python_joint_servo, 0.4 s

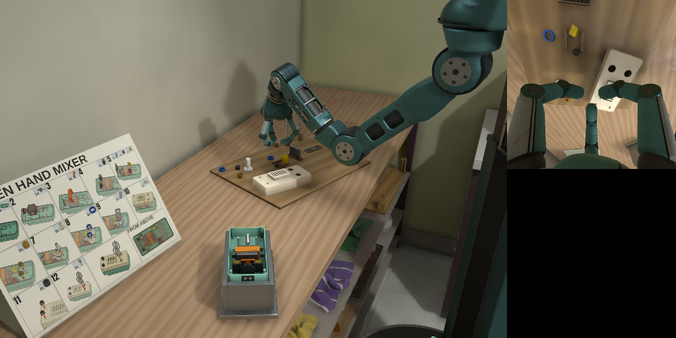R joints 34 38 96 -23 -99 -154, 476 -321 119, 0 0 -100, -32 95 0, 25, tips 0 -21 137, 18 10 136, -18 10 137. Torso joints 627. Base. Camera 511 1020 702, 2 -89 -45, -100 -2 -1
arm.servo_j([0.597, 0.666, 1.667, -0.405, -1.732, -2.689])
arm.gripper.move(0.025)
arm.move_thumb(0.000, -0.021, 0.137)
arm.move_index(0.018, 0.010, 0.136)
arm.move_middle(-0.018, 0.010, 0.137)
torso.move(0.627)
base.move(0.000, 0.000, 0.000)

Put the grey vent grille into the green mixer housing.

arm.servo_j([0.802, 0.714, 1.511, -0.328, -1.591, -2.745])
